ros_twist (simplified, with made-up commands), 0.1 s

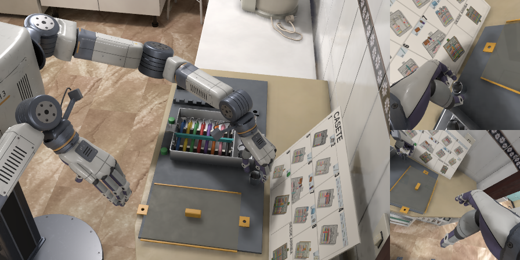R 450 -150 268, 0 0 -100, 100 0 0, 96, tips 15 -12 123, 21 106 124, 4 106 125, -13 107 122, -28 104 102. L 739 189 44, 0 0 -100, -92 39 0, 26, tips 15 -19 124, 15 -75 126, 6 -43 74, -10 -40 66, -21 -39 59. Base. Camera 840 -688 1078, -22 67 -71, 94 33 2

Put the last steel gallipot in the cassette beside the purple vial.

right_twist: {linear: {x: 0.000, y: 0.000, z: 0.000}, angular: {x: 0.00, y: 0.00, z: 0.00}}
right_gripper: {position: 0.096}
right_thumb: {thumb_x: 0.000, thumb_y: 0.000, thumb_z: 0.000}
right_index: {index_x: 0.000, index_y: 0.000, index_z: 0.000}
right_middle: {middle_x: 0.000, middle_y: 0.000, middle_z: 0.000}
right_ring: {ring_x: 0.000, ring_y: 0.000, ring_z: 0.000}
right_little: {little_x: 0.000, little_y: 0.000, little_z: 0.000}
left_twist: {linear: {x: 0.000, y: 0.000, z: 0.000}, angular: {x: 0.00, y: 0.00, z: 0.00}}
left_gripper: {position: 0.026}
left_thumb: {thumb_x: 0.000, thumb_y: 0.000, thumb_z: 0.000}
left_index: {index_x: 0.000, index_y: 0.000, index_z: 0.000}
left_middle: {middle_x: 0.000, middle_y: 0.000, middle_z: 0.000}
left_ring: {ring_x: 0.000, ring_y: 0.000, ring_z: 0.000}
left_little: {little_x: 0.000, little_y: 0.000, little_z: 0.000}
cmd_vel: {linear: {x: 0.000, y: 0.000}, angular: {z: 0.00}}
